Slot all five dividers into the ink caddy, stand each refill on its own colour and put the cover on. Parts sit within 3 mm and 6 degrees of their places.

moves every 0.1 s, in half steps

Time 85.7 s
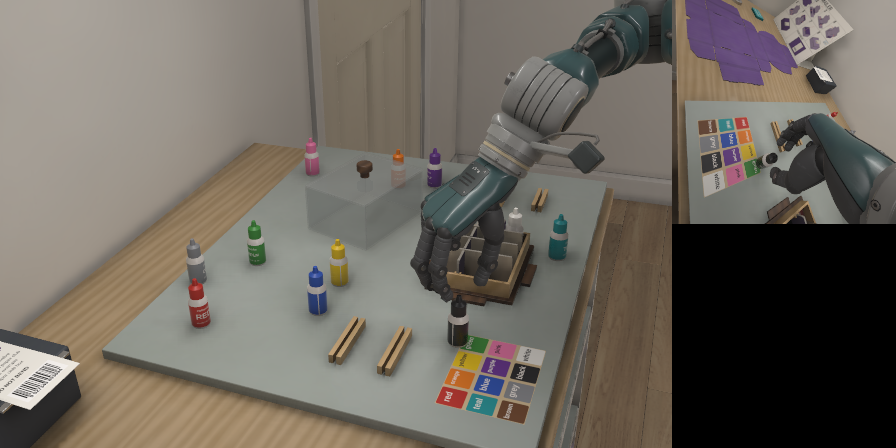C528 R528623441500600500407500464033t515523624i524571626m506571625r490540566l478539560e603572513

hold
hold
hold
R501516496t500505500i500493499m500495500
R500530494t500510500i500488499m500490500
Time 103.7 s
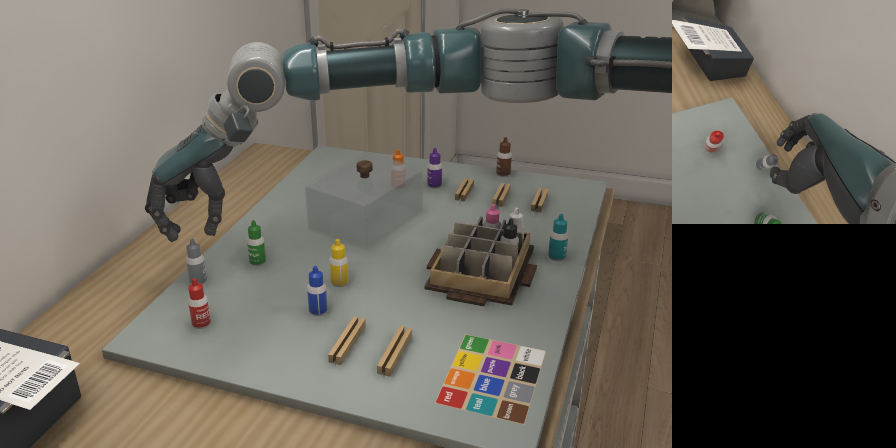C528 R445623481500600500400500498033t515523624i524571625m507571625r490540566l479539559e552571481

hold
R503500497
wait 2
R503516497t500501500i500499500m500499500
R504530499t500506500i500493500m500493500
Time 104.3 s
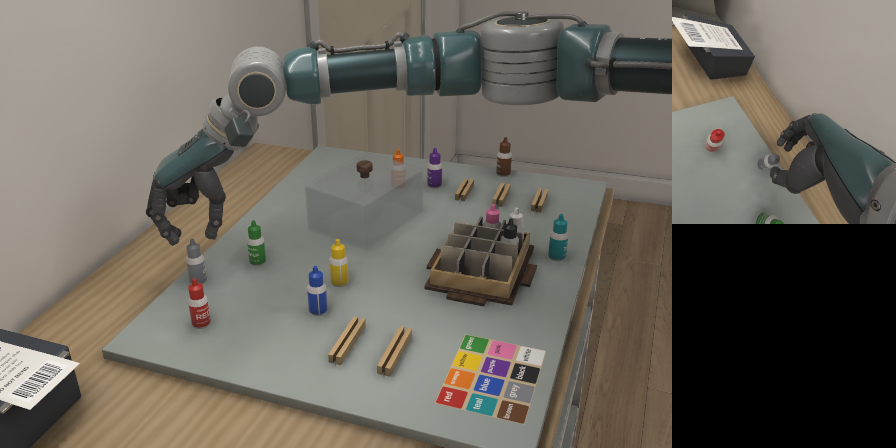C528 R445626481500600500400500498032t515524624i524570625m507570625r490540566l479539559e552572481

R504532499t500511500i500489500m500489500
R501518497t500504499i499498499m500498499r500500499
R503508495t499500500i500498500m500499500r499500500
Rt500502500i500497500m500497500
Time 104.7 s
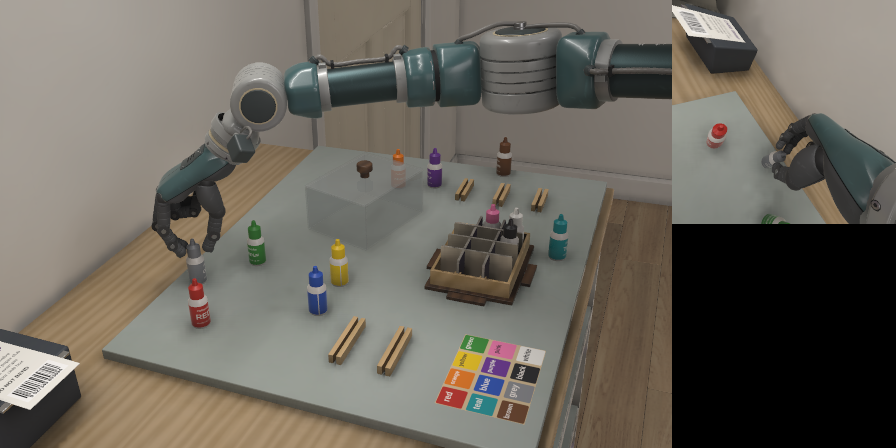C528 R445629481500600500400500498020t515529624i524564625m507564625r490540566l479539559e552575481

Rt500502501i500497501m500496501
Rt500504500i500496500m500496500
Rt500502500
R503494497t500506498i499496498m500496498r500500498l500501498
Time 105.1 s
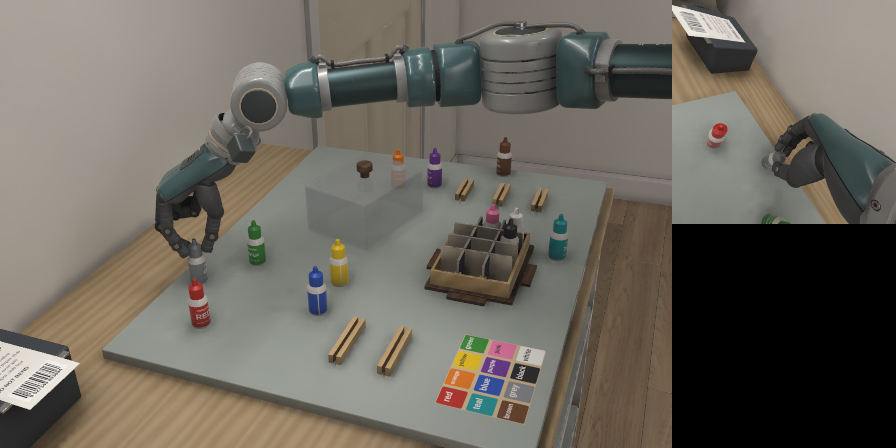C528 R445629481500600500400500498014t515532625i524560626m507560626r490540566l479539559e552575481

R511472496t500504499i499498499m500498499r500500497e508482512
R526446496t500504499i500498499m500497499l501500497
R557432494i500498500r500500497l500500498
R585436491500498500500t500505499i500497500r500501498l500501498
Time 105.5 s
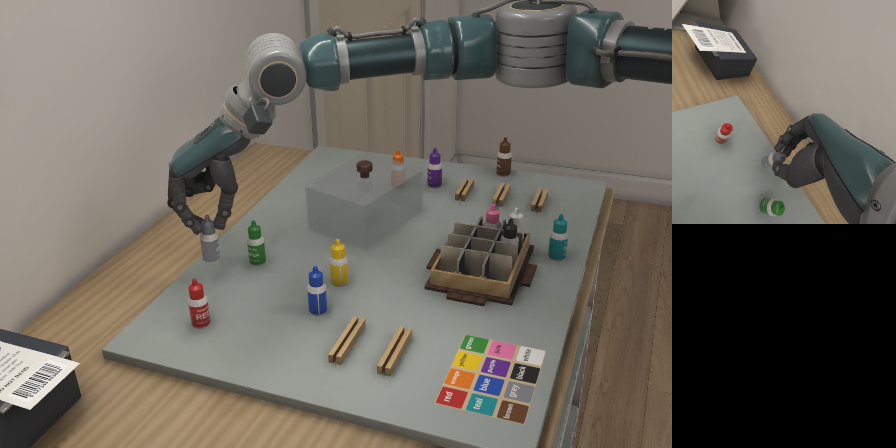C528 R453619480500600501400500498012t515532624i524559625m507560625r490540562l479539556e558569488

R604448489500492500500r500501498l500501498
R610462488499488498500t500506498m499497499r500501498e587478568
R613472486497486499500t501507498i499496499m499496499r500501498l501501498e589482560
R613478486497484499500r500501498
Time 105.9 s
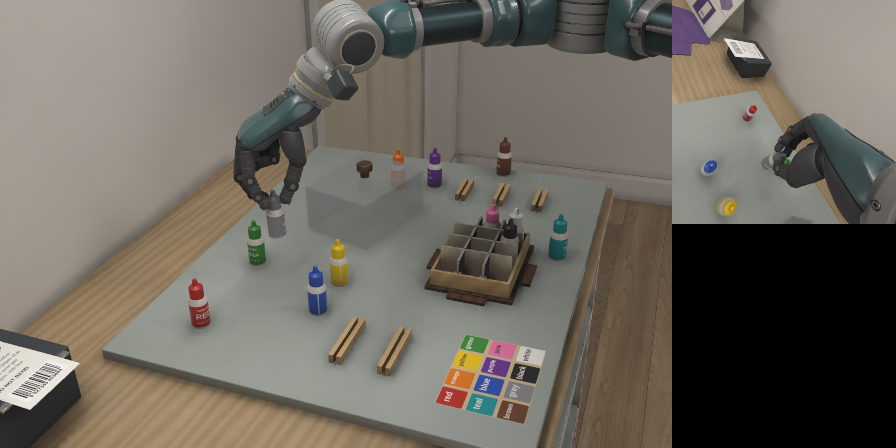C528 R477611478499600500400499490011t515533624i524559626m506559625r490541560l479541554e577564504

R616482488497484499500r500501498l500501498
R616486488499484498500r500501498
R616488488499484498500
R613490486499484496500
